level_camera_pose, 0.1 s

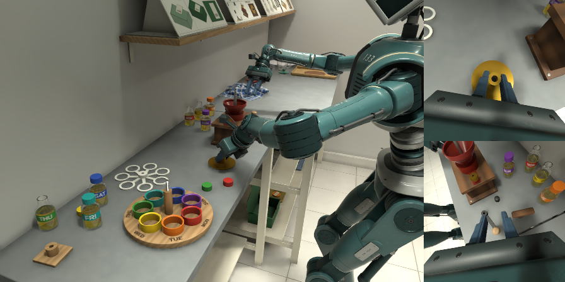R 180 412 1438, -40 76 -52, -79 1 61, 31. L 40 520 1002, -42 76 49, 76 0 64, 24. Base. Camera 547, 0 42 91, 100 -1 0
R545603610460576448421501561031 L510630501458576549576500564024 B500500500

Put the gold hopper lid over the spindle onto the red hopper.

L510627501459576549577500564000
